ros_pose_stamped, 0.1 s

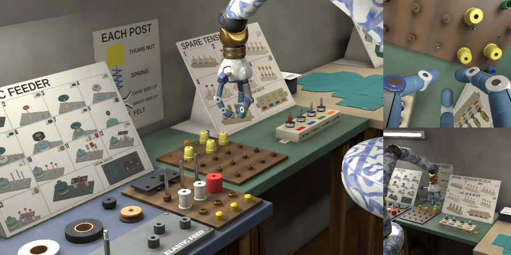R 559 -138 101, -1 0 -100, 90 -44 -1, 25, tips 0 -21 146, 18 10 146, -18 10 146. Base. Camera -34 1266 582, 44 -84 -32, -89 -45 -4
pose: {position: {x: 0.5591, y: -0.1379, z: 0.1010}, orientation: {x: -0.850, y: -0.527, z: 0.007, w: 0.002}}
gripper: {position: 0.0254}
thumb: {thumb_x: 0.0000, thumb_y: -0.0209, thumb_z: 0.1462}
index: {index_x: 0.0176, index_y: 0.0104, index_z: 0.1465}
middle: {middle_x: -0.0179, middle_y: 0.0104, middle_z: 0.1464}
base: {forward: 0.0000, left: 0.0000, turn_left: 0.000}

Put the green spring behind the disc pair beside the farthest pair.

pose: {position: {x: 0.5944, y: -0.0963, z: 0.0967}, orientation: {x: -0.870, y: -0.493, z: 0.003, w: 0.002}}
gripper: {position: 0.0251}
thumb: {thumb_x: 0.0000, thumb_y: -0.0216, thumb_z: 0.1462}
index: {index_x: 0.0170, index_y: 0.0103, index_z: 0.1464}
middle: {middle_x: -0.0180, middle_y: 0.0105, middle_z: 0.1464}
base: {forward: 0.0002, left: 0.0000, turn_left: 0.000}
